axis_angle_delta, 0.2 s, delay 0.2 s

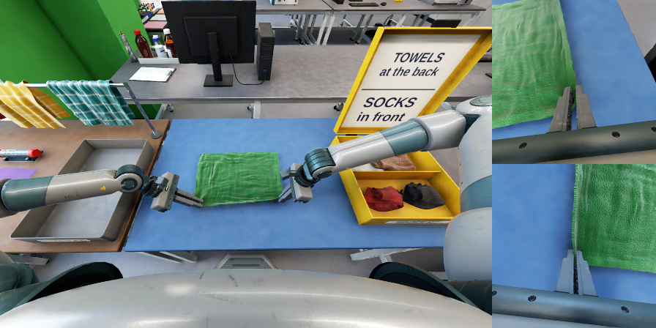R 403 -148 24, 0 25 -97, 100 0 0, 3. L 382 190 24, 0 -64 -77, -100 0 0, 8. Base. Head 0 54. Camera 127 1 656, 58 0 -81, 0 -100 0

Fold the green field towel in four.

right position: 0.0 0.0 -0.1; rotation: -0.68 0.38 0.62 0.1; gripper: 2.4
left position: 0.0 0.0 0.0; rotation: 0.82 0.30 -0.48 0.1; gripper: 2.4
base: 0.0 0.0 0.0
